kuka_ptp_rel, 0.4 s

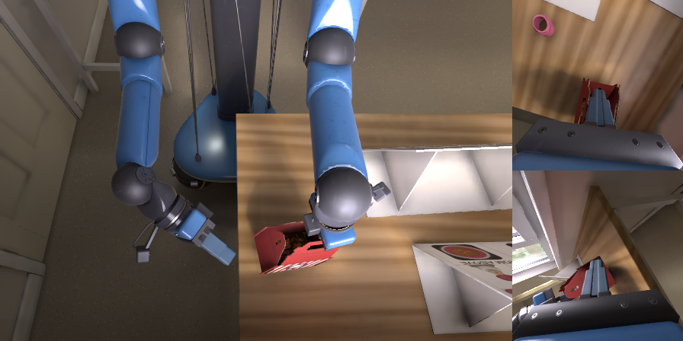R joints -6 28 67 49 -61 -153, 697 -2 106, 45 71 -54, -29 -46 -84, 0. L joints -5 41 65 -8 -108 -74, 653 195 126, -3 14 -99, 97 23 0, 0. Torso joints 680. Base. Camera 819 20 746, -44 6 -90, 1 100 6

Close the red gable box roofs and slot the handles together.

L: PTP_REL {A1 -0.71, A2 0.77, A3 -1.26, A4 0.04, A5 0.38, A6 0.78}
L: GRIP(0.2)
